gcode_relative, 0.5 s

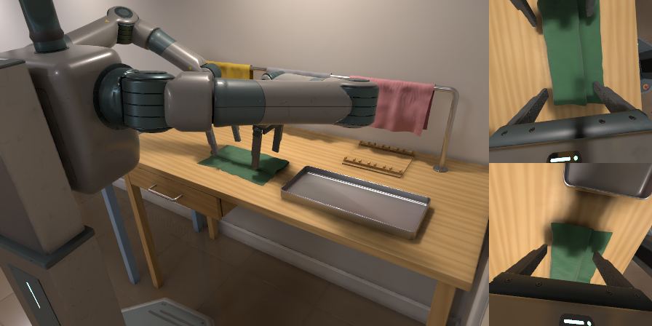R 534 -249 847, 1 18 -98, -99 12 1, 116. L 561 -76 847, -3 -18 -98, -99 14 0, 116. Base. Camera -428 -751 1419, 75 46 -48, 48 -87 -8

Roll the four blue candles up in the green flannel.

T1 G91 G1 X0.4 Y-0.3 Z-20.4
T2 G91 G1 X0.5 Y0.2 Z-19.8
